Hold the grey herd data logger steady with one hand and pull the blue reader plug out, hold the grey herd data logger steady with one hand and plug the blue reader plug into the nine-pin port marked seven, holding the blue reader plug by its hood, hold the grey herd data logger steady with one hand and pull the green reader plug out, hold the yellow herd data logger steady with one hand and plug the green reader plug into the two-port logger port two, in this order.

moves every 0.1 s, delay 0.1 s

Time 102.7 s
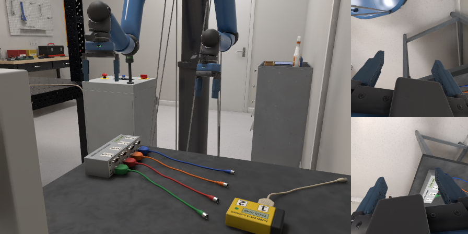C515 R438538500501599487600500507094e448508581 L533558535494599484558491419094e566498619

hold
B501498503
B505494509
B510487518
B515480528
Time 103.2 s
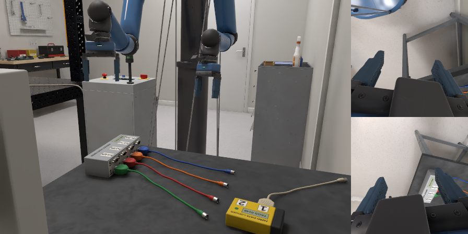C515 R438537497501599487599501511094e445508579 L532558536494599484561491421094e563498620

B520474537
B525469545
B529465552
B532461559
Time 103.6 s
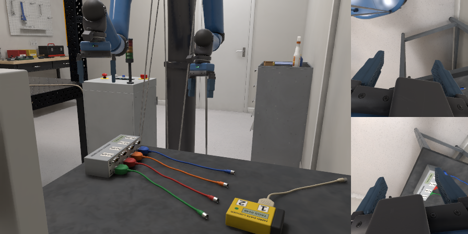C515 R436538485503599487597500525094e434508569 L524558537497599483571491431094e544498625

B536456565
B539453570
B542451575
B543449578
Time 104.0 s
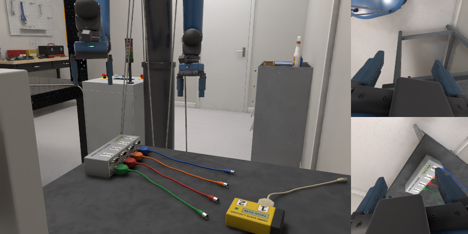C515 R439538470505599488590500543094e418508549 L515558538500599483583491446094e515498627

B544447579
B545447580
B545448580
B544448579
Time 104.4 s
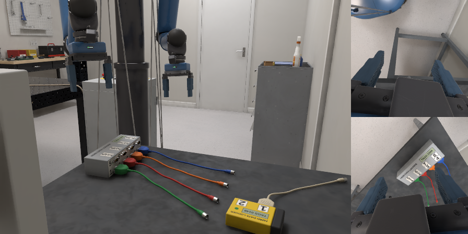C515 R445538451508599490577500563094e406508523 L502558535504599483594490467094e481498622

B542450575
B540452572
B538455567
B534459562
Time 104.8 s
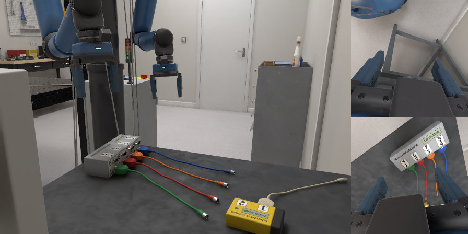C515 R454538435510599492561500579094e401508497 L492558530508599485599491489094e452498610

B530463556
B526468548
B521473539
B517478532
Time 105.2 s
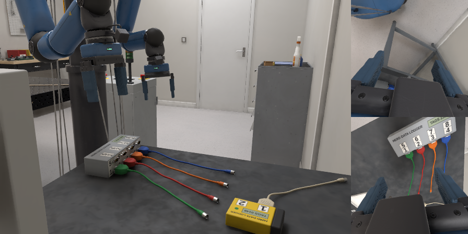C515 R463538425511599494549500587094e401508479 L486558525510599486599491504094e434498599

B512484523
B507491513
hold
hold
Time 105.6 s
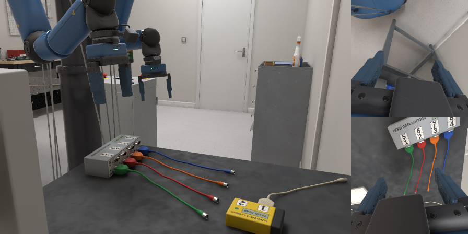C515 R466538423511599495545500589094e401508474 L484558523511599487599491509094e429498594

R501500503500498500484 L501500498500509499460
R499502502501495500500 L501500492499518497460
R498504500501493500500 L500500486499525495460
R498506499501492500500 L500500483500529494460
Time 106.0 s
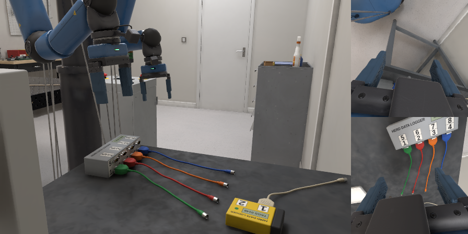C515 R466539424512599496539499592094e401508474 L485558521511598483598486485072e432499596

R498506500502491500500 L501500483500531494465
R498506501502490500500 L501500484499531494500
R498506502501489500500 L501500485499531493500
R497507502501488500500 L501499485500531492500
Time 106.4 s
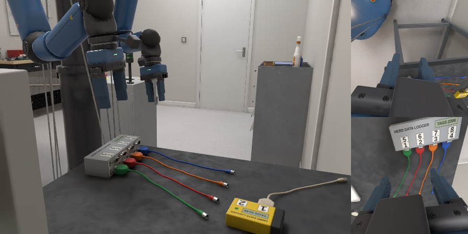C515 R465542424512599500525497597078e400509473 L485559513511597477578477442037e437501595

R497507502502488500500 L500499484500531491500
R498507501502488500500 L500500484500530491500
R498507501502489499500 L501500483500530491500
R497507501502489499500 L501500483500530491500
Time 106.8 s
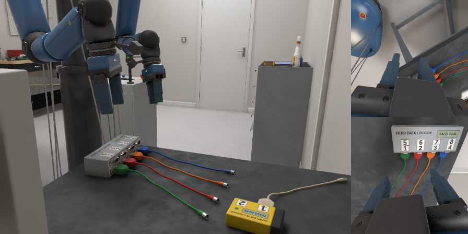C515 R464545425512599506505494600078e399509473 L485559505513595471534468412037e443503594

R497507501502488499500 L500500485501530490500
R498507501502488499500 L500500485501530490500
R498507502502489499500 L501500484501530490500
R498506502501489499500 L501501485502530490500
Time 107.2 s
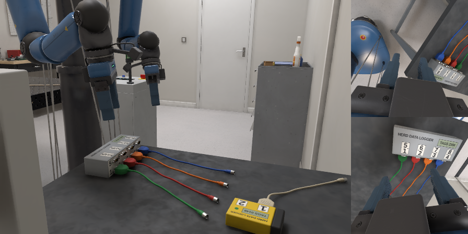C515 R463548425512599510489491599078e399509472 L485559499513593467493468406037e447506592

R497507501501488499500 L500501485503530490500
R497507501502488498500 L500501485503530490500
R498507501502489498500 L501502484503530490500
R498507502502489498500 L500502485503530491500
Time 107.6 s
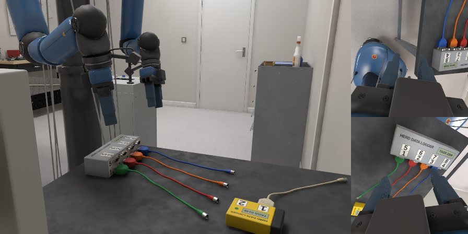C515 R462551426512598515471489595078e398509472 L485560492512593465447476419037e450509587

R497506501502488498500 L500502485504530491500
R497507501502488498500 L500503486505530491500
R498507502502489498500 L500503486505530491500
R498507502501489498500 L500503485504530492500
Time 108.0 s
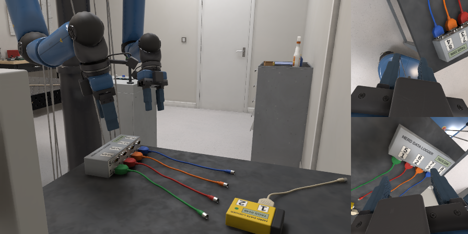C515 R461555427512597520454488588078e398509471 L485561486509594467414491450037e454512581

R497507501501489497500 L500503485504530492500
R497507501502489497500 L500503486505530493500
R498506501502488497500 L500503486506531494500
R498506501502488497500 L500504486506531494500
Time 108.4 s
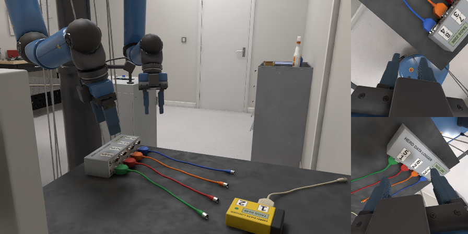C515 R460558427513596524439488578078e397509470 L485562479504595470400503495037e457515572

R497507501502489497500 L499505486505531495500
R497507502502489497500 L499505487505531496500
R498507502501489497500 L499504487506531497500
R498507502501489496500 L499504487506531498500
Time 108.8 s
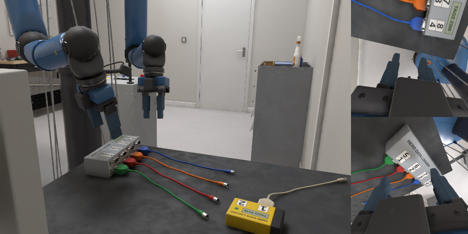C515 R459561428513595529424490565078e397508470 L485565472497598479412507547037e461517561

R497507502502489496500 L499505487505531499500
R497507501502489496500 L500506487504532499500
R498506501502489496500 L500505487504532500500
R497506501502489496500 L499505487504531501500
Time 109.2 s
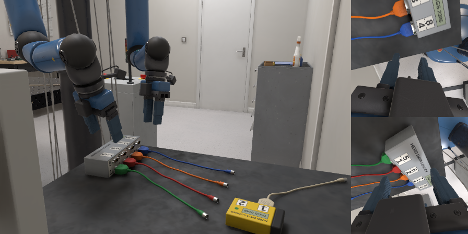C515 R458564429513593534415493552078e397508468 L484567467491599488439504579037e464518550

R497506501502490497500 L499504487503531502500
R498506502501491497500 L499504487502532503500
R499505501501492496500 L500505487501532504500
R498505501501493497500 L499505488501531504500
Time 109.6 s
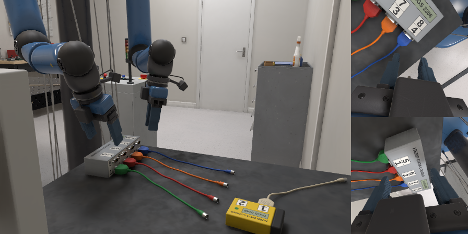C515 R457567429513591538408497538078e397508467 L484570461482598499489499599037e468518538

R498503501501494498500 L499504488500530505500
R499502501501495498500 L499503488500528505500
R499502500501496498500 L500503491499522504500
R499502500500497498500 L500502494499515503500
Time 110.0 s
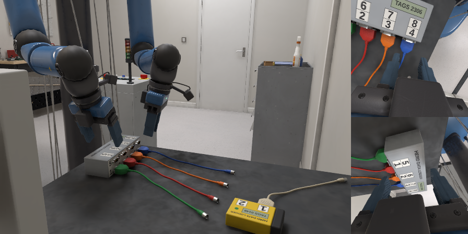C515 R456568429513591540405500532078e397507467 L484571457477597506524499597037e472516529

L500501497500507502500
hold
hold
R501505507500499501500 L495511502
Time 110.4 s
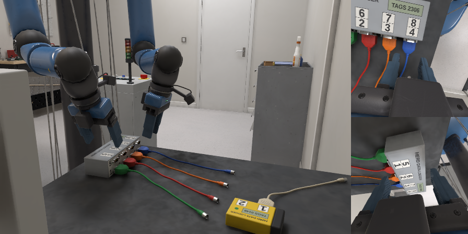C515 R456569430513591540405501530078e397507467 L483572456476597508530500595037e472515527

R503511512 L490523503500499500500
R503516511501499500500 L490527503
R502517508 L493524501
R501514505 L495521501
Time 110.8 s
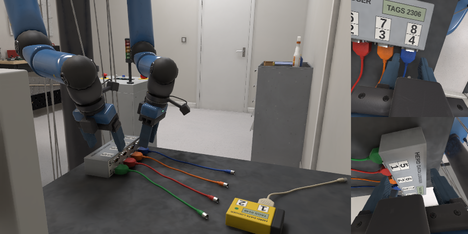C515 R457575434512590541404500529078e397508468 L480582457475597508529500596037e471516528

R500511503 L497517500
R500506501 L498509500
L499502500
hold
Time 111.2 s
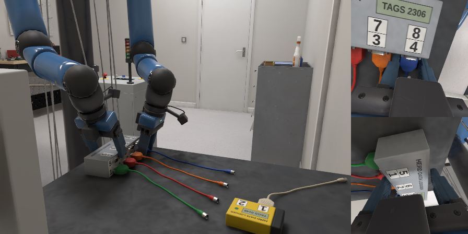C515 R457578434512590541404500529078e397508468 L479587457475597508529500596037e471516528

R500500501500500500460 L500500501500499500462
R500500501500500500460
R500500500500500500460
hold
